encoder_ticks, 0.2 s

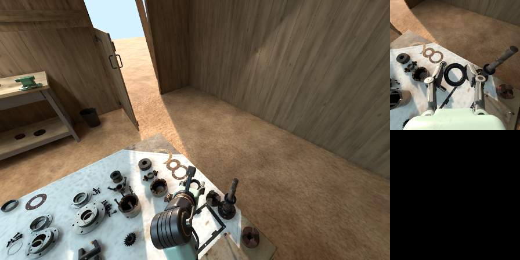R joints 21 19 119 -38 -94 -149, 418 -318 1049, 27 -77 -57, -94 -33 -1, 52. Torso joints 263. Base. Camera 248 -71 1556, 43 -64 -63, -83 -56 0
2292,2264,3403,1611,979,351,52,263,0,0,2048

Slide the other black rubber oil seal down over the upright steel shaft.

2342,2292,3420,1580,928,341,52,262,0,0,2048
